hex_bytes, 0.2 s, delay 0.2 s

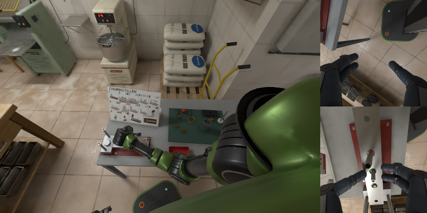R -201 886 346, 1 100 0, -3 0 -100, 29, tips 0 -23 129, 12 23 131, -12 23 131. L -241 839 -79, -11 96 25, 38 27 -88, 70, tips 0 44 145, 12 -43 147, -12 -43 147. Base. Head -28 54. Camera 1831, 0 81 58, 100 0 0

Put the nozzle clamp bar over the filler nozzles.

8017FE814800800800E43800800800800800800800800800800800800800800800713800800800800800800800800800800800800800800
